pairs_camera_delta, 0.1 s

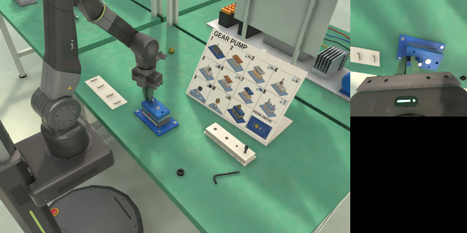R -105 -78 1208, -1 72 70, 83 39 -39, 12. Base. Camera 879, 1 -72 -70

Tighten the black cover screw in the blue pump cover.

position x=+0 y=+0 z=+0 rotation rx=+0.0 ry=+0.1 rz=-0.3 grip=-12 | base forward=+0 left=+0 turn_left=+0.0
